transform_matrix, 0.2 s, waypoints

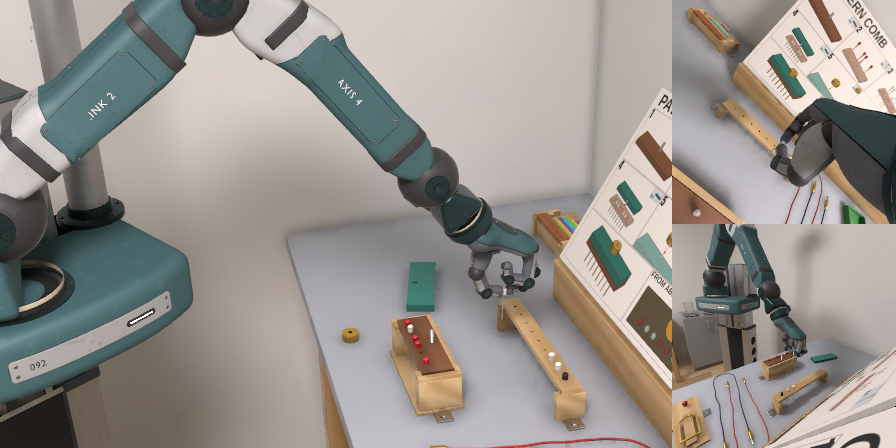R 336 558 131, 0 0 -100, 46 89 0, 0, tips 18 36 106, 19 55 107, 7 44 64. Base. Camera 1064 -380 837, -67 59 -44, 68 73 -6
matrix: -0.887 0.462 0.003 0.336 0.462 0.887 0.001 0.558 -0.002 0.003 -1.000 0.131; gripper: 0.000; thumb: 0.018 0.036 0.106; index: 0.019 0.055 0.107; middle: 0.007 0.044 0.064
base: 0.000 0.000 0.000

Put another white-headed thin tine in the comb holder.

matrix: -0.906 0.423 -0.001 0.292 0.423 0.906 0.000 0.528 0.001 0.000 -1.000 0.129; thumb: 0.018 0.038 0.105; index: 0.020 0.053 0.106; middle: 0.007 0.044 0.065
